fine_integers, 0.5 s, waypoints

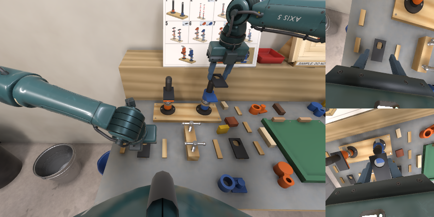R 563 -206 228, 12 0 -99, 0 -100 0, 45. L 378 71 88, 42 -1 -91, -2 -100 0, 58. Base. Head 0 44. Camera 111 0 495, 72 0 -69, 0 -100 0
56299,-20563,22828,31358,-59,1861,4496,37809,7142,8775,30629,-255,6709,5798,0,0,0,-12,7670

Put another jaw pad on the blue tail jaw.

58941,-20494,22201,31263,-338,1833,3671,39945,7208,6641,30635,-265,6688,5798,-7,5,2,-12,7670
